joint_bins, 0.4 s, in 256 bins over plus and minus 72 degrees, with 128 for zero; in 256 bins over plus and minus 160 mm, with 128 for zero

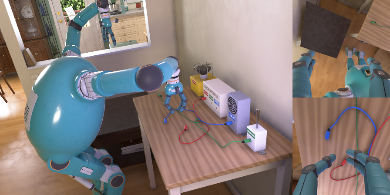R joints 116 103 -87 126 99 -80 57, 415 -341 82, 1 -2 -100, 99 -16 1, 26, tips 0 -22 146, 12 21 147, -12 21 146. L joints 165 91 -89 113 -48 112 -27, 357 256 356, 0 0 -100, 0 -100 0, 126, tips 0 75 145, 12 -74 147, -12 -74 147. Torso joints 348. Base. Camera -169 -1236 665, 39 82 -42, 86 -49 -13

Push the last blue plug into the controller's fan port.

130 119 124 142 122 133 183 52 128 128 128 128 128 128 128 128 128 128 128 128 128 128 128 128 255 128 128 128 128 128 128 128 128 128 128 128 128 128
